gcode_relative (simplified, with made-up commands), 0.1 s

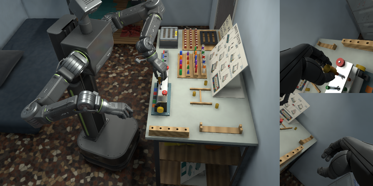R 440 -367 291, 31 14 -94, 85 40 34, 21, tips 13 22 105, 20 56 105, 6 57 105, -8 34 55, -18 32 50. L 486 -40 243, 1 0 -100, -97 25 -1, 14, tips 13 -26 105, 20 -53 105, 6 -52 106, -8 -35 47, -18 -35 43. Base. Camera 831 -978 1190, -31 62 -72, 92 38 -7

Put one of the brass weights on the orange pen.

T1 G91 G1 X0.0 Y0.0 Z0.0 A0.0 B0.0 C0.0 S21.5
T2 G91 G1 X0.1 Y0.0 Z-3.6 A0.0 B0.0 C0.0 S0.0
